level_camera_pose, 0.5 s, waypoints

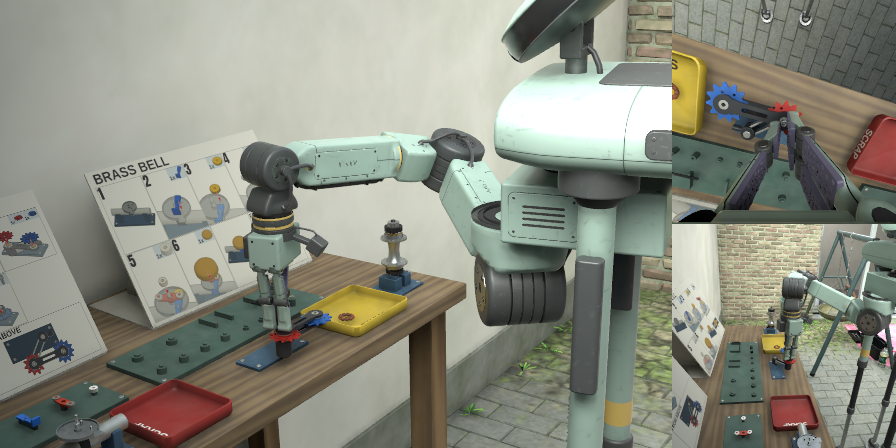R -116 593 1395, 0 100 0, -36 0 -93, 8. Camera 675, -1 30 95, 100 4 0
R471648599500600500464500407008

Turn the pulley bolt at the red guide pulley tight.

R473648600500600500400500501000
